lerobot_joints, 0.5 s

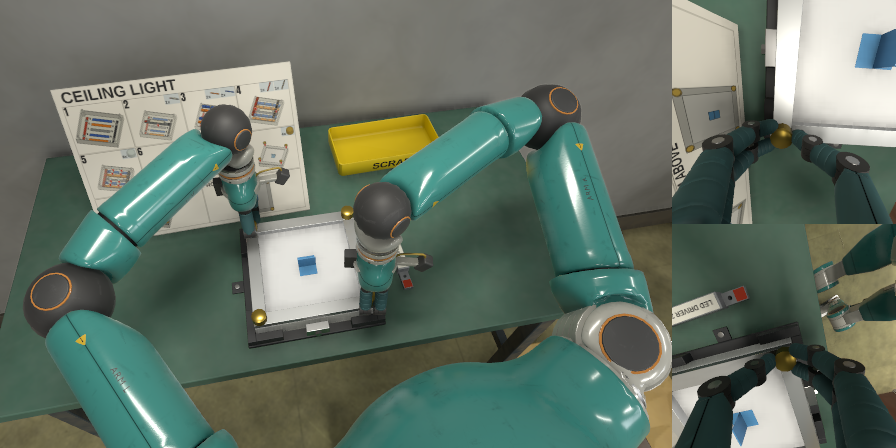R joints 134 53 -75 128 -71 87 131, 344 -42 72, 0 -2 -100, -90 44 -1, 13, tips 0 -16 145, 12 14 146, -12 15 146. L joints 122 53 -70 86 -83 98 -131, 567 98 70, 0 0 -100, -98 22 0, 14, tips 0 16 145, 12 -14 146, -12 -17 146. Torso joints 312. Base. Camera 65 158 738, 53 -25 -81, -41 -91 1
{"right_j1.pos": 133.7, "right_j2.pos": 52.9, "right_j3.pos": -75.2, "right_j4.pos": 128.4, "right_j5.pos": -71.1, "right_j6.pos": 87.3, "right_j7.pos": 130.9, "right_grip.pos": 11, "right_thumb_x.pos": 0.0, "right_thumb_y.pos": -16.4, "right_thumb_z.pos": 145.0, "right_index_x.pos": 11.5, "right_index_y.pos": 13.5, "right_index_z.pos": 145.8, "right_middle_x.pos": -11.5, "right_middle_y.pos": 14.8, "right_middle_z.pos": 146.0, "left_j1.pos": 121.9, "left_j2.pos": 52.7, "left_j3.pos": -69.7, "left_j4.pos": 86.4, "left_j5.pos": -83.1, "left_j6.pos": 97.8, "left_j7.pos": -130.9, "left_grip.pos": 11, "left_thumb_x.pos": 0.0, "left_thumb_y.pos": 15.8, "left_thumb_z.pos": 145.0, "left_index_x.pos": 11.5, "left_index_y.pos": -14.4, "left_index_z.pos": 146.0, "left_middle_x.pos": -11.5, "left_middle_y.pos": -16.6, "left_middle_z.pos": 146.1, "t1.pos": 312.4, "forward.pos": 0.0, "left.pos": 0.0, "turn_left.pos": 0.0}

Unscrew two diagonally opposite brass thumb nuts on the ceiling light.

{"right_j1.pos": 128.4, "right_j2.pos": 50.9, "right_j3.pos": -68.6, "right_j4.pos": 128.3, "right_j5.pos": -73.1, "right_j6.pos": 92.4, "right_j7.pos": 69.6, "right_grip.pos": 0, "right_thumb_x.pos": 0.0, "right_thumb_y.pos": 10.9, "right_thumb_z.pos": 130.6, "right_index_x.pos": 11.5, "right_index_y.pos": -6.3, "right_index_z.pos": 136.5, "right_middle_x.pos": -11.5, "right_middle_y.pos": -6.4, "right_middle_z.pos": 136.6, "left_j1.pos": 123.5, "left_j2.pos": 53.1, "left_j3.pos": -72.2, "left_j4.pos": 86.6, "left_j5.pos": -81.9, "left_j6.pos": 96.3, "left_j7.pos": -67.6, "left_grip.pos": 0, "left_thumb_x.pos": 0.0, "left_thumb_y.pos": -9.3, "left_thumb_z.pos": 132.0, "left_index_x.pos": 11.5, "left_index_y.pos": 3.5, "left_index_z.pos": 138.1, "left_middle_x.pos": -11.5, "left_middle_y.pos": 3.4, "left_middle_z.pos": 137.6, "t1.pos": 312.2, "forward.pos": 0.0, "left.pos": 0.0, "turn_left.pos": 0.0}
